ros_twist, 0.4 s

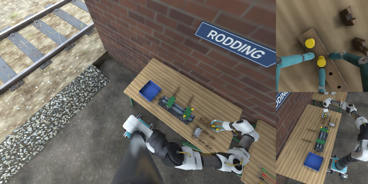R 531 -612 47, -3 5 -100, -50 87 6, 37, tips 0 -27 200, 21 12 200, -21 12 200. Base. Camera 22 21 1117, 29 23 -93, 61 -79 -1

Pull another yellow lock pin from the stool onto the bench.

twist: {linear: {x: 0.001, y: 0.001, z: 0.015}, angular: {x: 0.00, y: 0.00, z: 0.00}}
gripper: {position: 0.051}
thumb: {thumb_x: 0.000, thumb_y: 0.003, thumb_z: 0.000}
index: {index_x: 0.003, index_y: 0.002, index_z: 0.000}
middle: {middle_x: -0.004, middle_y: 0.001, middle_z: 0.000}
cmd_vel: {linear: {x: 0.000, y: 0.000}, angular: {z: 0.000}}
